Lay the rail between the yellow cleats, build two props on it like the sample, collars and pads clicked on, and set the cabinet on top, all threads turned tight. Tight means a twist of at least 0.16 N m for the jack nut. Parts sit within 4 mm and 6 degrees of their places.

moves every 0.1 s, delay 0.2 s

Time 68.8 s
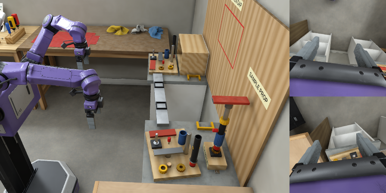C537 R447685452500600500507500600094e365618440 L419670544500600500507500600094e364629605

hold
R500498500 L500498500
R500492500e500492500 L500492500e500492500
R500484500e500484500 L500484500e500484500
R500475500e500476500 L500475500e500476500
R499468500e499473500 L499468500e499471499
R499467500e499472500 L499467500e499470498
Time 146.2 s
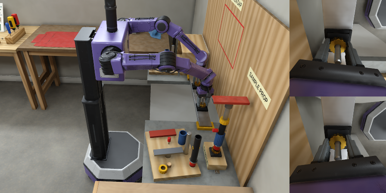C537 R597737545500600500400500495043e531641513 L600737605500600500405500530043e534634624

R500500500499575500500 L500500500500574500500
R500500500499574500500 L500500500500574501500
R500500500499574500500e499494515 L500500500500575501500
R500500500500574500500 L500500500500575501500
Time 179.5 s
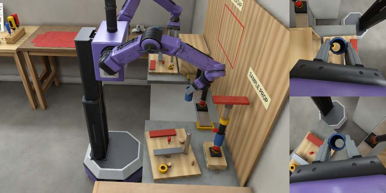C537 R566681513460582540571500570040e511604495 L559680668485582445403500526041e497593676

R534460537501525500500 L537473444499498500500
R538462540501525500500 L538474443
R542467542500525500500 L539476442
R546477546500524500500 L539478442
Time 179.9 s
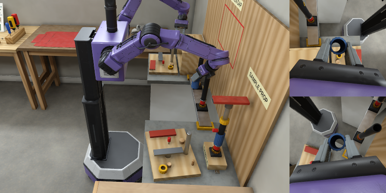C537 R575670523471582549586500551040e511602499 L569672652486582445403499524041e501592670

R547490548500523500500 L540480442500498499500
R540507543501519500500 L540483441
R530521533501515499500 L541487440
R518524520501510499500 L540492440499499500500
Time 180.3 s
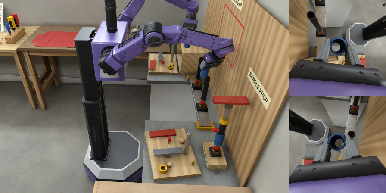C537 R589661537485582555596501526040e515604506 L581665633486582445403499523041e509593661

R508521509 L538498441
R503513502 L532509449
L525518460
L516521476
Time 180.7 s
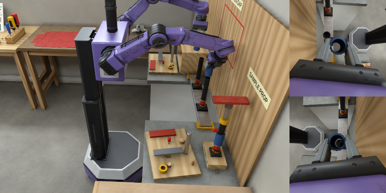C537 R597668546493582557599500513040e519608511 L595662612487582445402499522041e521602649

L508518489
L503511497
hold
hold
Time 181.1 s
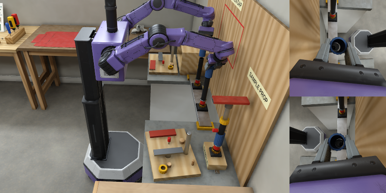C537 R598669546493582557599500512040e519608511 L600667604487582444402499522041e525608645

hold
hold
R499501500 L500501500
R499502500 L499502500
R499504500 L499504500
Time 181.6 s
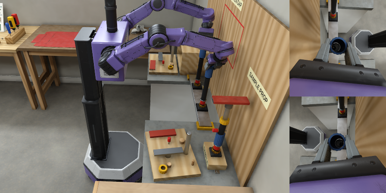C537 R598669546493582557599500512040e519608511 L600668604487582444402500521041e525608645

R499505500 L499505500
R499507500 L500505500
R500507500 L500506500
R500506500 L500506500
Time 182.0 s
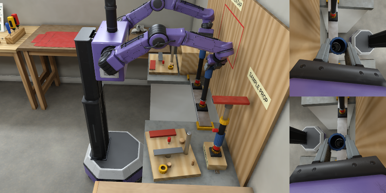C537 R597670546493582557599500512040e519608511 L600670604487582444402500522041e525608645

L500506500
L500504500
L500503500
hold
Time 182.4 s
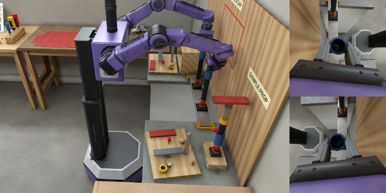C537 R597671546493582557599500512040e519608511 L600671604487582444402500522041e526608645

hold
R500505500 L500506500
R500509500 L500510500
R500517500 L500518500
R501525500 L501526500
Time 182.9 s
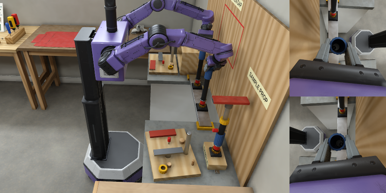C537 R597672546493582557599499512040e519608511 L600672604488582444402500521041e526609645

R501533500 L501534500
R502539500 L502542500
R503542500 L502546500
R502543501 L502546499
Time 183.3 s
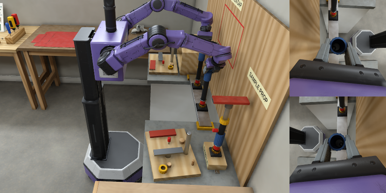C537 R597677546494582557599498512040e521610511 L599676604488581443402501521041e527610646

R502542500 L501546499e508514494
R501542500 L501545499e508515493
R501542500 L501546500
R501542500 L501546500
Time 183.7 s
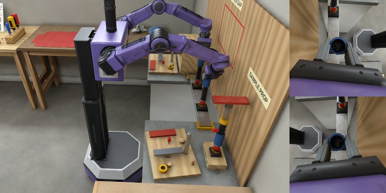C537 R597687546494581558599499512040e522614511 L600686604488581443402501521041e529613645

R502542501 L501546500
R502542501 L501546500
R502543501 L500546499
R501542500 L500545499
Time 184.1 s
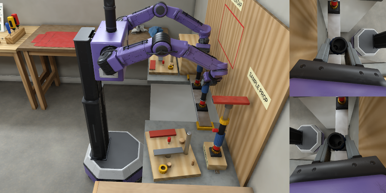C537 R597699546494581558599499512040e525620511 L600698604488581443402501521041e532620644

R501537500 L500541499
R500531500 L500535500
R500523500 L500527500
R500517500 L500521500
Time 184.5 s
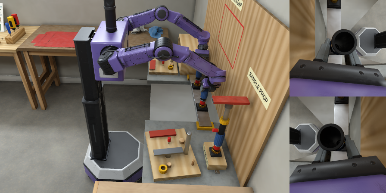C537 R597709546494581558599499512040e528625511 L600708604488581443402501521041e534625644

R501514500
hold
hold
hold
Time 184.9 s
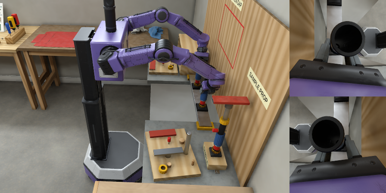C537 R597711546494581558599498512040e528626511 L600711604489581443402501521041e534626644

hold
R500508500 L500508500
R499502499 L500502501
R499501499 L499500501
R499501499498499501516 L499500501502500501516
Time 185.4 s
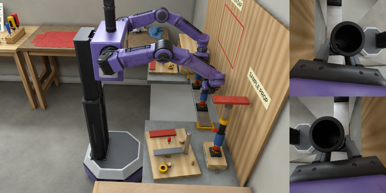C537 R597711546494581558599498512040e528627511 L600711604489581443402501521041e534626644

hold
hold
hold
R500499500
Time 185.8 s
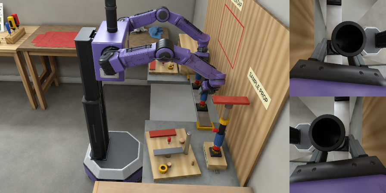C537 R597711545493582557599500513056e527625511 L600711604488582444402500521057e534624644

R500496498 L501497503
R501491494 L501492506
R501483488 L502483512
R502474482 L503476517
